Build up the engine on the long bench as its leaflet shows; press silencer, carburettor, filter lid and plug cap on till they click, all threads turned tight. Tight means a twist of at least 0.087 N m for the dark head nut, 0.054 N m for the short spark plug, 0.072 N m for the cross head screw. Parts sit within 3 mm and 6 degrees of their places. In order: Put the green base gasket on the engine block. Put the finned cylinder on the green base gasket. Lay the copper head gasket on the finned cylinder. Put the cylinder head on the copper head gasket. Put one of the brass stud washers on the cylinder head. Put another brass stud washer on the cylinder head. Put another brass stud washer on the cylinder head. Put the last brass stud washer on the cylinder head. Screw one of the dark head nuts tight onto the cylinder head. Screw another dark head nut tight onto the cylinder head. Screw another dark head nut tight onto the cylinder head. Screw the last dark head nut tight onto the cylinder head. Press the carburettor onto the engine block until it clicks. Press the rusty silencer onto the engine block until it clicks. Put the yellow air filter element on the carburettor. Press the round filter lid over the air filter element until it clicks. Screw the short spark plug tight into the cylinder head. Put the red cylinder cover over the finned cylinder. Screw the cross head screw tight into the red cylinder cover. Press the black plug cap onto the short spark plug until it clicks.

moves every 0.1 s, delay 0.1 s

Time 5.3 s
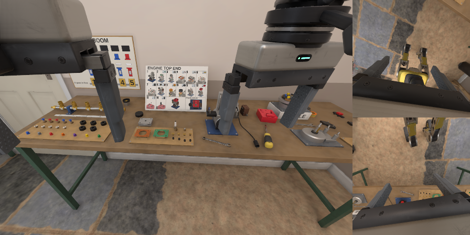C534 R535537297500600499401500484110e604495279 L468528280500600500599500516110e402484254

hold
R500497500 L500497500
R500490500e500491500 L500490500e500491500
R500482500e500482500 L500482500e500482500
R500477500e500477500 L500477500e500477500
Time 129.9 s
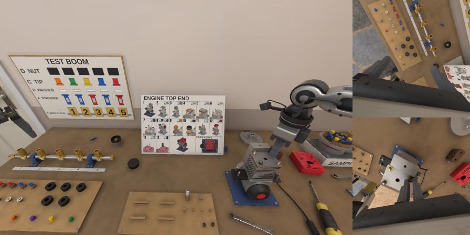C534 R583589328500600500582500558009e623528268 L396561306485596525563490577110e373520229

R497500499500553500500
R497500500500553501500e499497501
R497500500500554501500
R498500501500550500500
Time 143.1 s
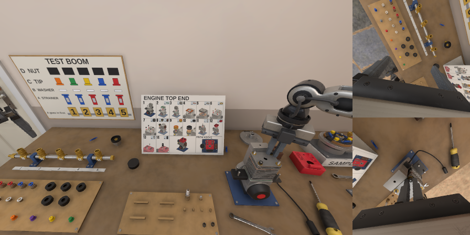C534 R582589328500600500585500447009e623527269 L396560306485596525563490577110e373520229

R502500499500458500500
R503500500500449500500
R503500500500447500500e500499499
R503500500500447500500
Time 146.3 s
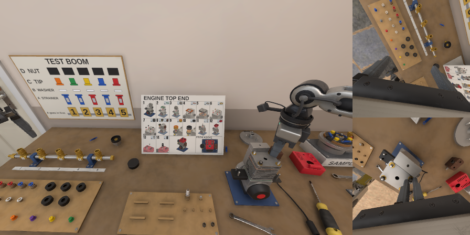C534 R584589328500600500569500572010e623528268 L396560306485596525563490577110e373520229

R497500499500553500500
R497500500500553500500
R497500500500553500500e499496501
R497500501501553500500
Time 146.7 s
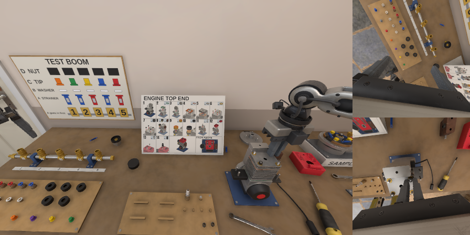C534 R582590328500600500600500501010e623528269 L396561306485596525563490577110e373520229

R498500501500549500500
R499500501500531500500
hold
hold
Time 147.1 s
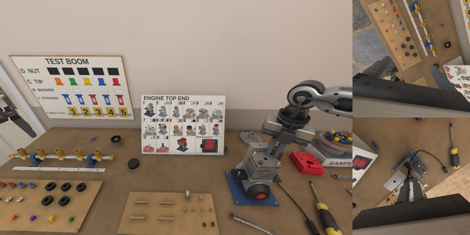C534 R582589328500600500585500447010e623527269 L396560306485596525563490577110e373520229

hold
R501500500500479500510
R503500500500457500505
R503500500500449500500
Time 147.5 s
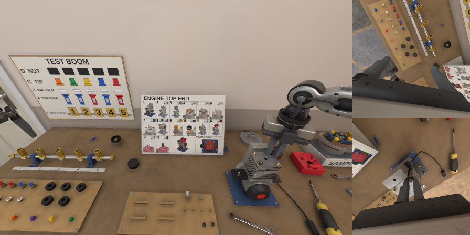C534 R582589328500600500594500466021e623528269 L396560306485596525563490577110e373520229

R503500500500448500500
R502500500500448500500e501499498
R502500500501448500500
R502500501501448500500
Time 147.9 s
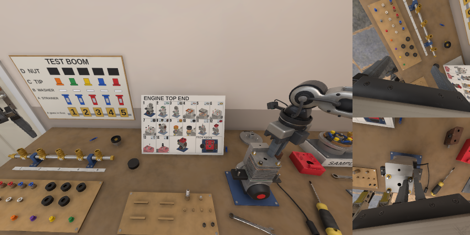C534 R583590328500600500591500542015e623528269 L396561306485596525563490577110e373520229

R502500501500452499500
R501500502500470499500
R500500501500492500485
R499500499500520501500
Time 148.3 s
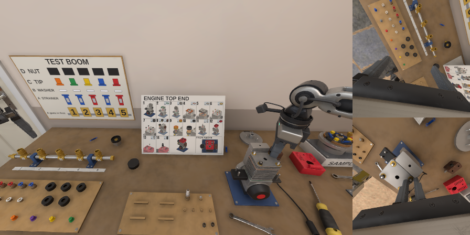C534 R584590329500600500555499583010e624529268 L396561306485596525563490577110e373520229

R499500498500541501500e499497500
R498500498500550500500
R498500499500552500500
R498500499500552500500
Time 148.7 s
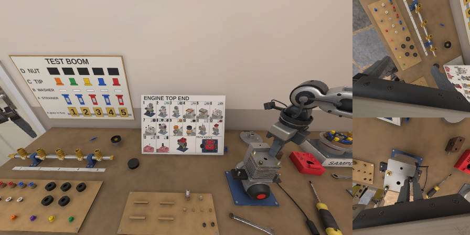C534 R583590328500600500592500538009e624528268 L396561306485596525563490577110e373520229

R497500500500552500500
R497500500500552500500
R498500501500548501500e499495501
R499500500500530501500
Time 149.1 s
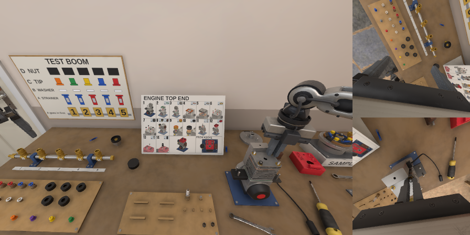C534 R582590328500600500593500463009e623528269 L396560306485596525563490577110e373520229

R500500500500512500500
hold
hold
R501499499500480500510
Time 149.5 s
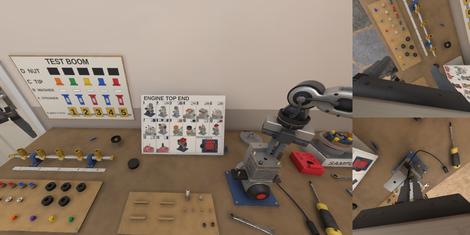C534 R582590328500600500584500446009e623527269 L396561306485596525563490577110e373520229

R502499499500460500506
R502499499500453500500
R503500500500453499500
R503501501500453499500
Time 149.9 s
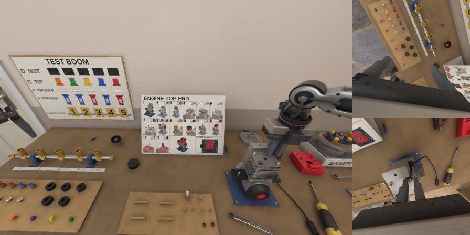C534 R582589328500600500600500499015e623528269 L396561306485596525563490577110e373520229

R502500501500456500500
R501500500500472500500
R500500500500493500485
R499500500500521500500
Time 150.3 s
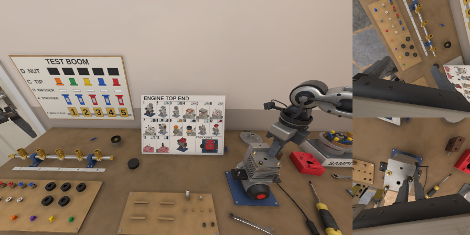C534 R583590328500600500588500548015e624529268 L396561306485596525563490577110e373520229

R498500499500539500500e499496501
R498500500500530500500
hold
R500500500
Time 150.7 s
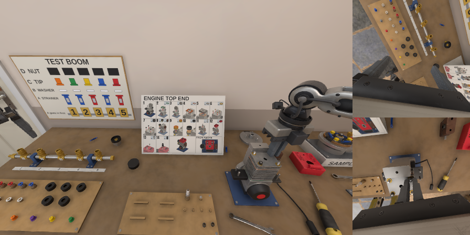C534 R583590328500600500599500510009e623528269 L396561306485596525563490577110e373520229

hold
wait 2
R499500500500523500500
R498500500500541500500
R498500500500531500500
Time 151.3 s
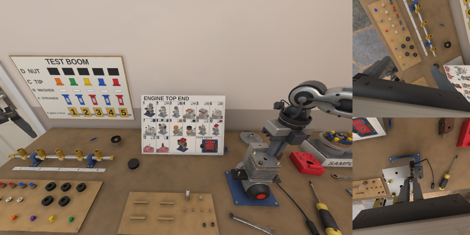C534 R582590328500600500600500497009e623528269 L396561306485596525563490577110e373520229

hold
R500500500
hold
R500500500500497500510
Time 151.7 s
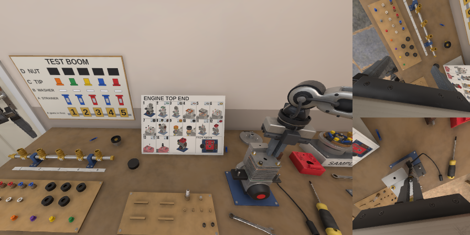C534 R582590328500600500596500471009e623528269 L396561306485596525563490577110e373520229

R501500500500481500506
R502500500500463500500
R503500500500455500500
R503500501500453500500e500498499
